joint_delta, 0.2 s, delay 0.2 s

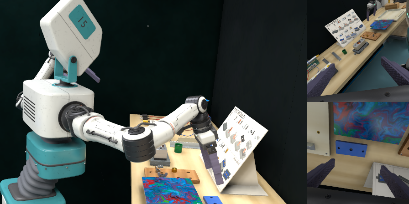R joints 107 85 -91 107 -99 91 -133, 452 -491 1016, 32 -15 -94, 44 90 1, 128. L joints -4 68 62 112 -48 100 -40, 314 341 1199, 42 -77 -48, -91 -35 -22, 128. Torso joints 341. Base. Camera -412 -1364 1493, 54 82 -19, 84 -54 8

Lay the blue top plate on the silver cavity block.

R444536475478479422453500 B500500500
